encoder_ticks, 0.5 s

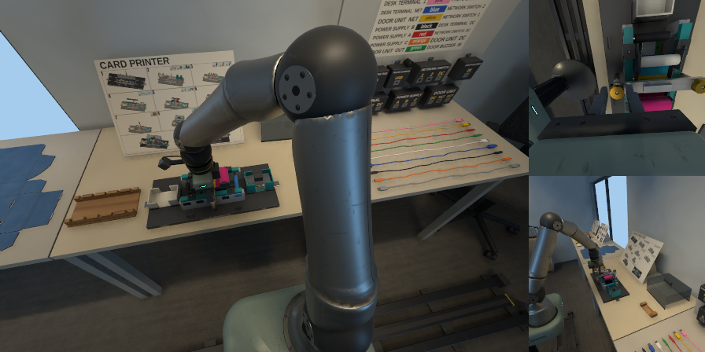R joints -3 23 31 115 -15 47 -48, 430 220 110, 0 0 -100, 100 1 0, 33. Torso joints 445. Base. Head -11 50. Camera 8 135 672, 62 -13 -77, -20 -98 0
2010,2305,2401,3353,1873,2580,1506,33,445,0,0,2048,1917,2622

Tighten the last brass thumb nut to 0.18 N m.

2126,2344,2551,3352,1776,2605,917,33,445,0,0,2048,1918,2622
